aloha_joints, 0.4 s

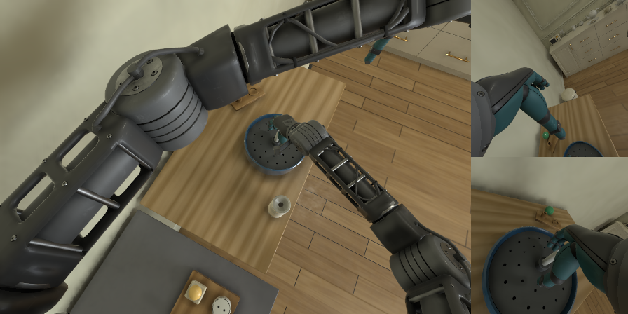R joints 48 21 -71 74 38 -46 23, 600 -23 878, 0 0 -100, 84 55 0, 71, tips 15 4 124, 24 90 125, 6 90 125, -10 40 66. L joints 90 -11 -71 52 36 -83 62, 680 -135 1270, 18 2 -98, -98 -5 -19, 96, tips 15 12 123, 21 -106 124, 4 -106 125, -13 -107 122. Torso joints 476. Base. Camera 214 16 1614, 35 10 -93, 29 -96 0
[1.571, -0.191, -1.244, 0.915, 0.624, -1.442, 1.080, 1.00, 0.015, 0.012, 0.123, 0.021, -0.106, 0.124, 0.004, -0.106, 0.125, -0.013, -0.107, 0.122, 0.831, 0.367, -1.233, 1.297, 0.663, -0.806, 0.395, 0.74, 0.015, 0.004, 0.124, 0.024, 0.090, 0.125, 0.006, 0.090, 0.125, -0.010, 0.040, 0.066, 0.476, 0.000, 0.000, 0.000]

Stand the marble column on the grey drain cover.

[1.572, -0.191, -1.244, 0.916, 0.625, -1.443, 1.079, 1.00, 0.015, 0.012, 0.123, 0.021, -0.106, 0.124, 0.004, -0.106, 0.125, -0.013, -0.107, 0.122, 0.814, 0.493, -1.186, 1.658, 0.522, -1.082, 0.700, 0.79, 0.015, 0.001, 0.124, 0.024, 0.093, 0.125, 0.006, 0.092, 0.125, -0.010, 0.040, 0.066, 0.475, 0.000, 0.000, 0.000]
